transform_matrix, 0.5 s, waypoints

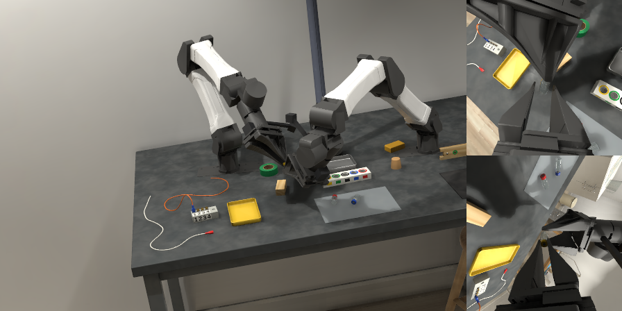R 304 -115 120, 72 34 -61, 22 72 66, 12. L 328 -102 107, -38 -53 -76, -58 77 -25, 32. Camera 2055 -21 923, -91 -12 -40, -7 99 -14
right matrix: -0.663 0.221 0.715 0.304 0.608 0.716 0.342 -0.115 -0.437 0.662 -0.610 0.120; gripper: 0.012
left matrix: -0.722 -0.580 -0.378 0.328 -0.344 0.774 -0.531 -0.102 0.601 -0.253 -0.758 0.107; gripper: 0.032

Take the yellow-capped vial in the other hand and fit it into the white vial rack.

right gripper: 0.008
left matrix: -0.798 -0.574 -0.183 0.325 -0.460 0.777 -0.429 -0.047 0.389 -0.258 -0.884 0.162
